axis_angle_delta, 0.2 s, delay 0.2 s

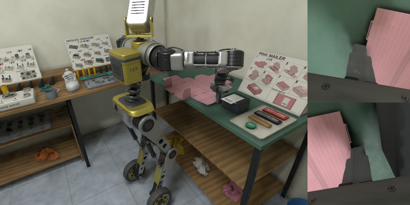R 425 -268 22, 0 -1 -100, -12 -99 1, 0. L 490 297 22, 0 1 -100, -12 -99 -1, 0. Base. Camera -533 -935 642, 49 72 -48, 81 -59 -6

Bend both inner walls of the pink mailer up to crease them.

right position: 0.3 2.3 4.1; rotation: 0.95 -0.28 0.15 0.6
left position: -0.2 -2.2 4.0; rotation: -0.97 0.12 -0.20 0.6
base: 0.0 0.0 0.0
